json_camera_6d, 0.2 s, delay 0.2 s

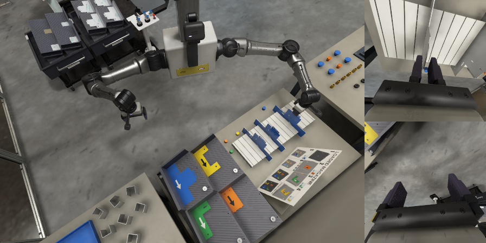R -245 -22 1079, 8 44 89, -98 17 0, 94. L 742 -61 1319, 6 46 89, -82 52 -22, 17. Base. Camera 1385, -8 -44 -89
{"right": {"position": [-0.245, -0.022, 1.079], "rotation": [0.153, 0.880, -0.450, -0.985, 0.173, 0.004], "gripper": 0.094}, "left": {"position": [0.742, -0.061, 1.319], "rotation": [0.563, 0.718, -0.409, -0.825, 0.521, -0.220], "gripper": 0.017}, "base": [0.000, 0.000, 0.000]}

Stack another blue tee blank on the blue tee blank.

{"right": {"position": [-0.245, -0.022, 1.079], "rotation": [0.153, 0.880, -0.450, -0.985, 0.173, 0.004], "gripper": 0.094}, "left": {"position": [0.743, -0.048, 1.344], "rotation": [0.555, 0.721, -0.414, -0.829, 0.518, -0.210], "gripper": 0.000}, "base": [0.000, 0.000, 0.000]}
